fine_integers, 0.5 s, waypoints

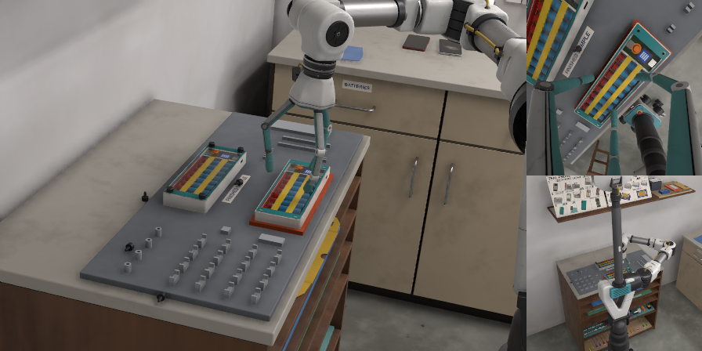R 486 -247 68, 10 2 -100, -98 -17 -10, 92, tips 0 -50 199, 46 26 200, -46 26 199. Base. Camera 109 1169 757, 27 -86 -43, -94 -33 7
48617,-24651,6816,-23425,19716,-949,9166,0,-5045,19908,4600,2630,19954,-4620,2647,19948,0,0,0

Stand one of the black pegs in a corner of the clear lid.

56358,-26283,6772,-23874,10123,-2749,4593,0,-2643,19913,2504,1444,19958,-2524,1463,19952,12,0,0
